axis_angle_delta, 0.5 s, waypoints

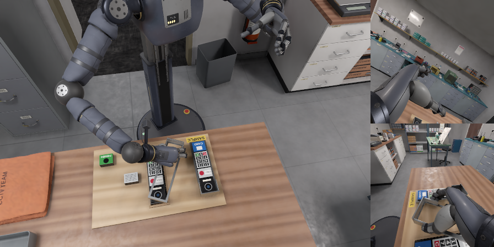R 465 -242 114, -39 41 -82, 74 67 -2, 68, tips 15 5 125, 24 88 125, 6 88 125, -10 42 56, -22 41 51. L 498 50 553, 21 -95 -23, -96 -16 -24, 96, tips 15 12 123, 21 -106 124, 4 -106 125, -13 -107 122, -28 -104 102. Camera 871 -458 1011, -45 30 -84, 54 84 1

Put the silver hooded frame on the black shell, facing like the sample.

right position: 1.4 -2.0 0.0; rotation: -0.04 0.00 -1.00 21.9; gripper: 5.4; thumb: 0.3 3.8 -0.6; index: -0.1 -1.9 -0.1; middle: 0.0 -2.0 -0.3; ring: 0.0 0.2 -0.1; little: 0.0 0.0 0.0
left position: 0.0 0.0 0.0
